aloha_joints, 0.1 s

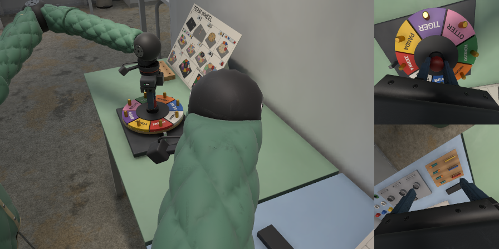R joints 119 58 -91 119 -65 103 -110, 598 -266 287, 0 0 -100, 11 99 0, 110. L joints 125 72 -119 125 100 -88 31, 599 393 88, 0 0 -100, 32 95 0, 31. Torso joints 488. Base. Camera 474 -559 706, 20 77 -60, 97 -26 -1
[2.176, 1.262, -2.079, 2.178, 1.750, -1.534, 0.541, 0.28, 2.083, 1.021, -1.588, 2.081, -1.130, 1.797, -1.922, 1.00, 0.488, 0.000, 0.000, 0.000]

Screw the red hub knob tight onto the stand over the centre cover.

[2.169, 1.266, -2.072, 2.178, 1.751, -1.528, 0.036, 0.20, 2.082, 1.021, -1.588, 2.082, -1.131, 1.796, -1.922, 1.00, 0.489, 0.000, 0.000, 0.000]
